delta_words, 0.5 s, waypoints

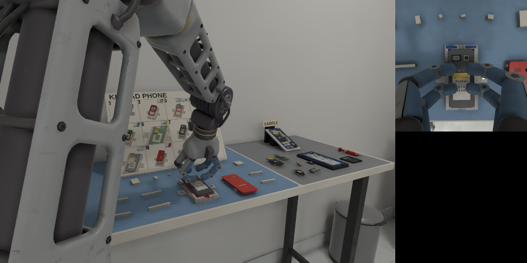R -7 281 631, -16 93 34, 91 0 42, 13, tips 18 -14 130, 18 15 130, -18 15 132, -18 -14 131. Base. Camera 323, 0 23 97, 100 0 0

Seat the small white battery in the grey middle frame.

R up 3 tipaway 0 open 15t500491500i500509500m500508499r500491499
